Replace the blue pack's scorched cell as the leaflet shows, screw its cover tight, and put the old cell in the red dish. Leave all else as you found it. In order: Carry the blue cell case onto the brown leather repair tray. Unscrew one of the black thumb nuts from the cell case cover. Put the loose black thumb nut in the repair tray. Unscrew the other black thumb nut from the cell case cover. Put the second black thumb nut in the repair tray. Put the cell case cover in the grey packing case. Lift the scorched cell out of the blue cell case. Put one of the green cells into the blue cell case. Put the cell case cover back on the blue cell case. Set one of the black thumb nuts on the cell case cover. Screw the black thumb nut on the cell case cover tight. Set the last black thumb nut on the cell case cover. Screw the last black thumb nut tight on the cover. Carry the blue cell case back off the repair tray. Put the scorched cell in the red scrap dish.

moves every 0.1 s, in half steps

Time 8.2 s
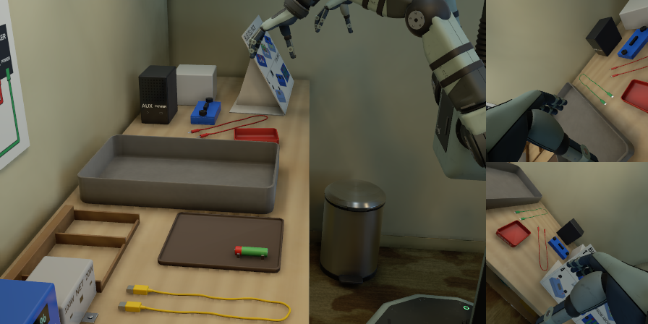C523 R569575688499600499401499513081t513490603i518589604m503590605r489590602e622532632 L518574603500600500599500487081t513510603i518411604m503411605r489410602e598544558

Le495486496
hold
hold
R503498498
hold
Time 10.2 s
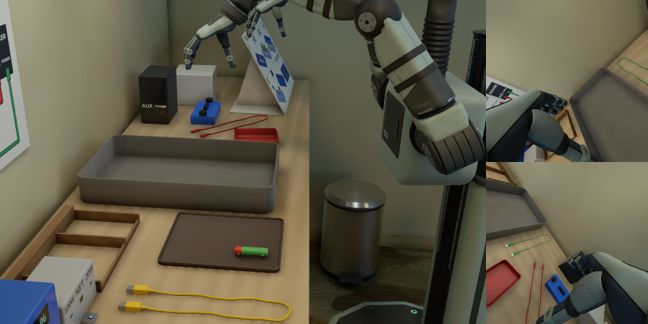C523 R516574663499600499400499497081t513490603i518589604m503590605r489590602e577530616 L480573571500600500600500504081t513510603i518411604m503411605r489410602e566541539

hold
L501500497
hold
hold
hold
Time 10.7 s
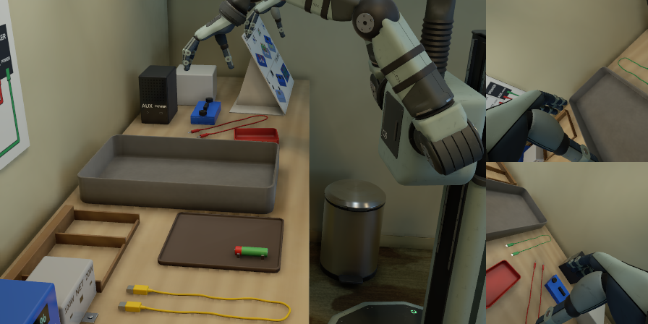C523 R515574663499600499400499497081t513490603i518589604m503590605r489590602e577530616 L480574570500600500600500504081t513510603i518411604m503411605r489410602e565542539

hold
Li499500500m500504500r500501500
Li498500500m500524497r500515501
Li496500500m501545480r500540492
Li496500500m501545466r502553468
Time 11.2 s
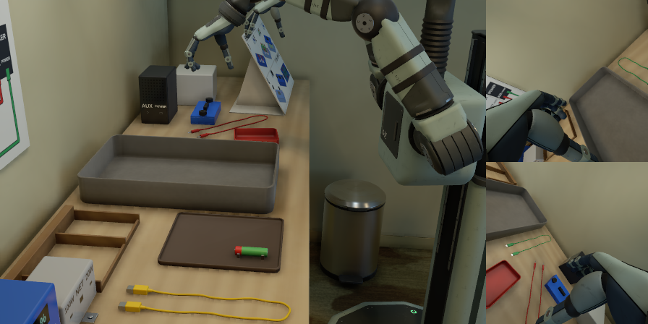C523 R515574662499600499400499496081t513490603i518589604m503590605r489590602e576530616 L479574570500600500600500504069t513510603i515411604m504445595r489438600e565542539

Lm501528462r502539454
Lr502517463
hold
Lm501501496r500500494
Lr500500498
Rr500499500 Lm500500499
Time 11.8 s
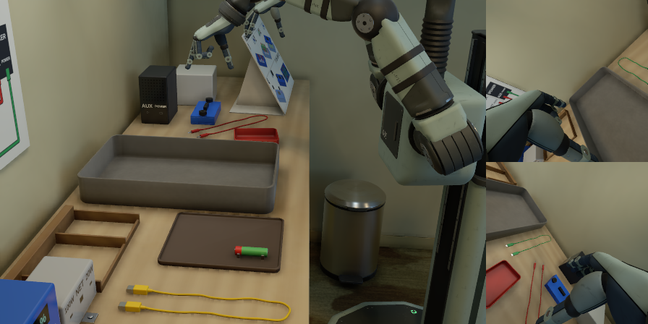C523 R515574662499600499400499496081t513490603i518589604m503590605r489590602e576530616 L479574570500600500600500504060t513511603i513412604m505463562r491466556e565542539

Ri501500500r500485501
Ri502500500m501500500r501459492
Rm502500500r502447467
Rr502462457
Rr502483465
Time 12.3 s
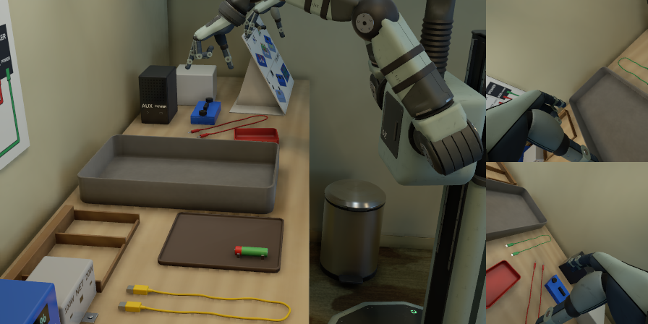C523 R515574662499600499400499496081t513490603i520589604m505590605r491536574e576530616 L479574570500600500600500504060t513511603i513412604m505463562r491466556e565542539

hold
Rr500499494
R503500497t500501500i500496501m500499500r500501496
R503522497t500504501i500493501m500495500e500500496
R502548499t500508501i500490501m500492500e494502491
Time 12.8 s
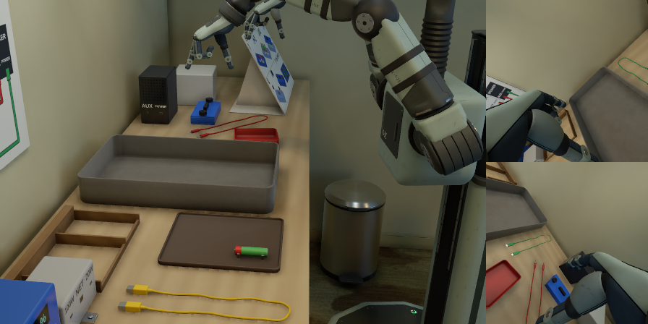C523 R515577662499600499400499496081t513491604i520585605m505588605r492534556e577530616 L479574570500600500600500504060t513511603i513412604m505463562r491466556e565542539

R500576500t500510501i500489500m500490500
R496598501t500511500i500489500m500489500
R483606511504502499500t500511500i500489500m500489500
R470606522506502500500t500511500i500489500m500489500
R453594540511504500500t500511500i500489500m500489500
